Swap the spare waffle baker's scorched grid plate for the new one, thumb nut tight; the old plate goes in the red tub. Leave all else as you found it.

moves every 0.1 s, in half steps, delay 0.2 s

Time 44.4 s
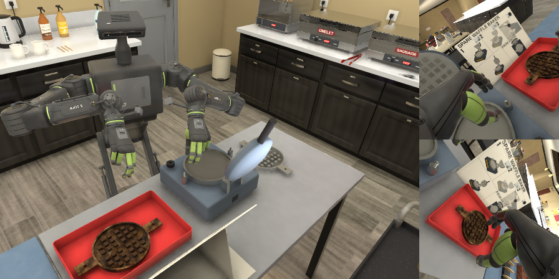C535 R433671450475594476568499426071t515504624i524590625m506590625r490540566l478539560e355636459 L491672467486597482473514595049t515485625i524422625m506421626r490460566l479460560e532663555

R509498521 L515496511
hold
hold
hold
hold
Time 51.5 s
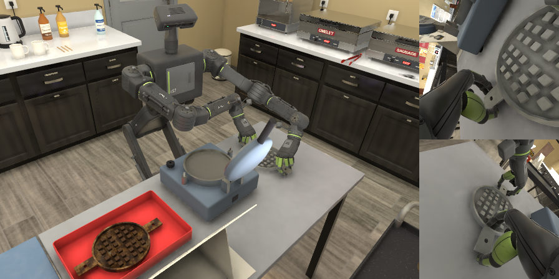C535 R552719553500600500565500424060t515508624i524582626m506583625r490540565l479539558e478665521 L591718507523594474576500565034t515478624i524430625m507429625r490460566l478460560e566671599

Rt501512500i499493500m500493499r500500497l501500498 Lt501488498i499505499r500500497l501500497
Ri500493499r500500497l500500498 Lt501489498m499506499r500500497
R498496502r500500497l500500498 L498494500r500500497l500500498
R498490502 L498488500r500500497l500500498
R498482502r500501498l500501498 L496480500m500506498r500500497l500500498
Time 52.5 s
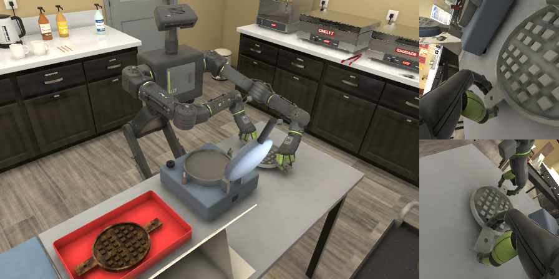C535 R552712553500600500565500424059t515509625i524582625m507583625r490541558l479541552e478663520 L591712507523594474576500565032t516476624i523430625m507430625r490459558l478459553e567669599

Rr500501499l500501499
R496496500500502500500
Lt500489497r499499499
Rr500502499
hold
hold
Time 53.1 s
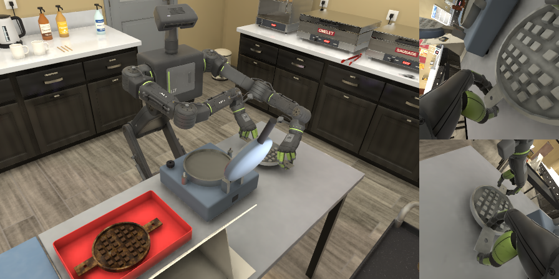C535 R552711553500600500564500423059t515509625i524582625m507583625r490542556l478542551e479662520 L591711507523594474576500565032t516476624i523430625m507430625r490458556l478458551e567669599

hold
R496494502
hold
R498496502 L496494500
R498496502
hold
R484480493500490500500 L498480504498490500500
R465456476500476500500 L501454508498476498500
R452438461500466498500 L501436512500466498500
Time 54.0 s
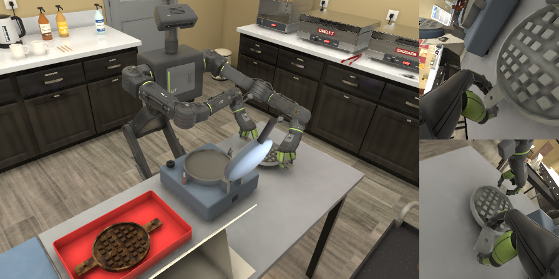C535 R552711553500600500565500424059t515509625i524582625m507583625r490543556l478542551e478662519 L591711507523594474576500565032t516476624i523430625m507430625r490458556l478458551e568669600

R449432455502462498500e432460428 L499430514500462500500e524478536
R451432453502462500500 L499430516500460500500e522474531
R457432453500462502500 L499432518500460500500e518474527
R459434451500462500500 L495434518500460500500e515474521
R457438447502462500500 L491436519500460500500t499489498r500499500
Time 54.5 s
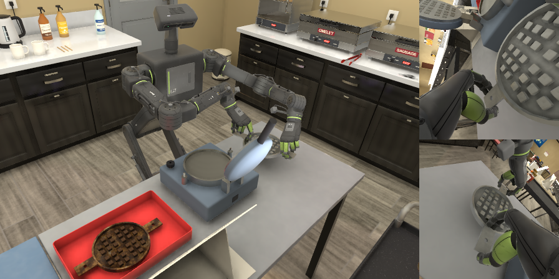C535 R541697543501600500584500445059t515509625i524582625m507583625r490543556l478542551e464654504 L592697510530594481555500584032t516476624i523430625m507430625r490458556l478458551e573665609

R455442443502462500500 L485438517500462500500
R454448439500462500500 L477446515502462500500
R450456433500462500500 L469454510502460498500
R448464429500462500500 L460462505500460498500
R443474424500462500500 L450472501500460500500
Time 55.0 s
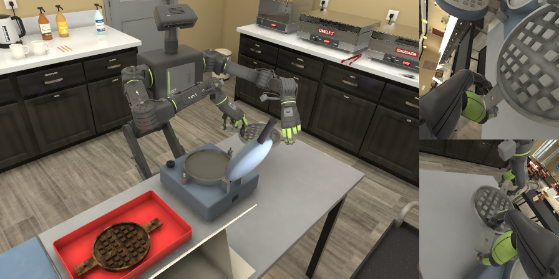C535 R530682528500600501598500478059t515509625i524582625m507583625r490543556l478542551e442648493 L589682515534594492522500598032t515476624i523430625m507430625r490457556l478458551e576659613

R439484418500462500500 L440482496500460500500
R437492414500462500500 L430490492502460498500
R437496412500462500500 L425494489502460498500
R437496412500462502500 L421496487500462500500
R441496414500462502500 L421496487500462500500
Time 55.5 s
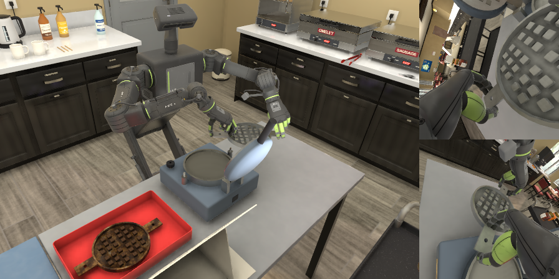C535 R515676507500600501599500513059t515509625i524582625m507583625r490543556l478542551e420650489 L575676515535594505486500599032t515476624i523430625m507430625r490457556l478458551e574656606

R445496416498462500500e482502501 L417496487500462500500
R447496417498460500500e496496500 L415496487500462500500e450484429
R451496417498460502500e512494499 L411496484500462500500e444464428
R453498419498462502500e526492498 L409496482500462500500e440446432
R454502429500468502500e524492499 L415504479500468500500e440444436
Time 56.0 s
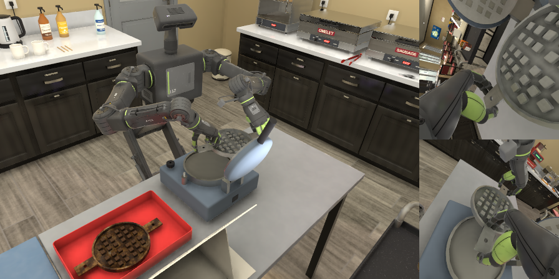C535 R498676481500600501586499551059t515509625i524582625m507583625r490543556l478542551e413651489 L550676511530594517449500586032t514476624i523430625m507430625r490457556l478458551e560652585

R456508441498478502500 L428510471500478500500e439452448
R457516451498488502500 L442516468500488500500e444464458
R458520461 L454518467e450470467
R470516474 L470514474e463480478
R487506491 L487506489t502489497e483490491
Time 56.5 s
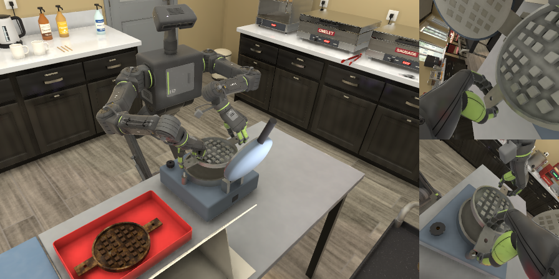C535 R486679464499600501574500567059t516508624i524582625m506582625r490543556l478542551e415650489 L531680505526594524432500573032t514476624i523430625m507430625r490457556l478458551e548642574

R498496502
hold
R500494504498500500500
hold
hold
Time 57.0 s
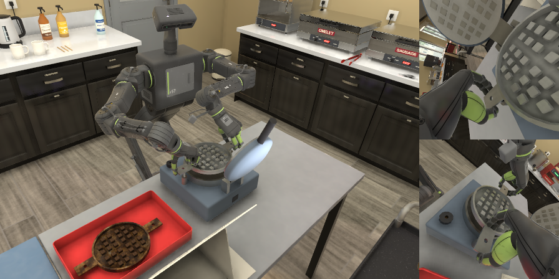C535 R483682461499600501574500567059t516508624i524582625m506582625r490543556l478542551e414651489 L527682501526594524432500573032t515476624i523430625m507430625r490457556l478458551e543639571

R500496504
hold
R504494506 L504494506
R503494508
hold
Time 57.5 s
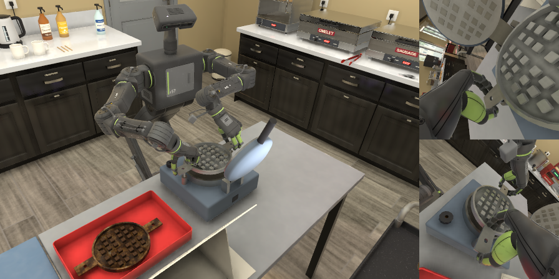C535 R482682460499600501574500567059t516508624i524582625m506582625r490543556l478542551e414651489 L527682501526594524432500574032t515476624i523430625m507430625r490457556l478458551e543639571

R500496504
Rt499512499i500494500m499494499
L500496504
R502500504498498500500 L500502506498498500500
R504506506498496500500 L499508510498496500500
R504508506498496502500 L499512510498496500500
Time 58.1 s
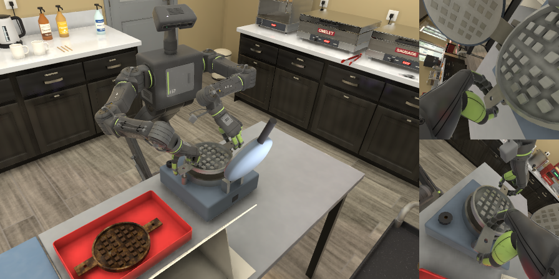C535 R483682461499600501574500567059t515508624i524582625m506582625r490543556l478542551e414651489 L528682501526594524432500573032t515476624i523430625m507430625r490457556l478458551e544639571

R504508504 L500510508
R502506504498498500500 L500508506
R500506504 L500508504
R500504504 L498506502
R500504504 L498504502
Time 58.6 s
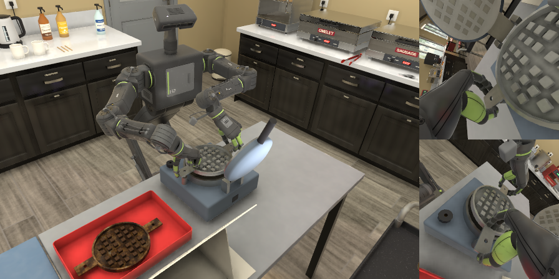C535 R484685461499600500572501569059t515508624i524582625m506582625r490543556l478542551e414652489 L528686502525594523431501572032t515476624i523430625m507430625r490457556l478458551e545641572

R500502504 L500502502
hold
hold
hold
R500500504 L500500504
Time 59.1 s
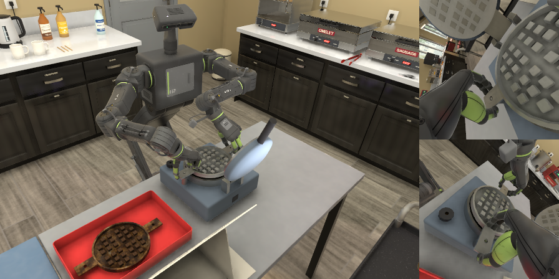C535 R484687461499600499572501569059t515508624i524582625m506582625r490543556l478542551e414653489 L527688502525594523431501572032t515476624i523430625m507430625r490457556l478458551e544642572

R500506504500500502500 L500508504
R500510506 L500512504500498502500
R500512506t499509500i500496500m500496499 L500512504500500502500t502492499i500503500m500505499
R500508504t500503500i500499500m500499500 L500506504t501497500i500501500m500502500
Rt500499500i500501500m500501500 L500500504t500501500i500499500m500499500
Rt500497500i500503500m500503500 Lt500503500i500496500m500497500
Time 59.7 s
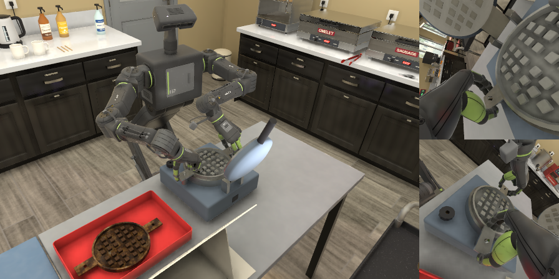C535 R484690461499600500572501569059t515508624i524582625m506582625r490543556l478542551e414654489 L527691502524594523431500572032t515477624i523430625m507430625r490457556l478458551e545644572

Rt500495500i500505500m500505500 Lt500505500i500495500m500495500
Ri500506500m500507500r500498504l501498503 Lt500506500i500494500m500493500r500502503l500501504
Rt500499500m500507500r500499503l500499503 Lm500495500r500503504l500501503
Rt500502500r500498506l500498505 Li500497500r500502506l501502506
R500494504m501505500r500499504l500499503 L500496504l501501503
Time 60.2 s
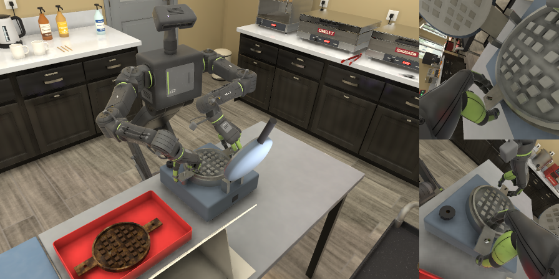C535 R484690461499600500572501569070t515502624i524588626m506587625r490542558l479541553e414655489 L527691503524594523431500572045t515483624i524424625m507422626r490459558l478459553e545644572

R502472504r500500504 L500482504l500500503
R500450506500504500500r500500502l500500502 L500468504r500500502l500500502
R491448515500520500500m500499500r500500502 L500460504r500500502
R482462525500540500500t500506500i500495500m500494500r500499503l501499503 L502460506498500502500r500500502e500466502
R476480531500554500500t500512500i500489500m500488500 L507462516490500505500r500500502l501500501e525472520
